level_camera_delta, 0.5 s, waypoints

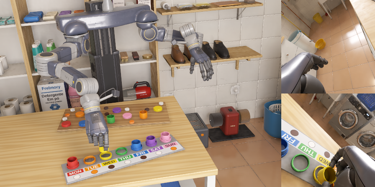R -182 649 993, 0 100 0, 33 1 -94, 19, tips 17 23 107, 17 69 108, 6 45 62, -11 43 56, -22 41 51. L 253 580 1498, 0 100 0, -46 0 89, 96, tips 15 12 123, 21 -106 124, 4 -106 125, -13 -107 122, -28 -104 102. Base. Camera 691, -3 40 91, 100 7 0

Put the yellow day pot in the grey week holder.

R504506491500494499485t500505498i500494498m500500500r500500500l500500500 L500499500500500500500 B500500500
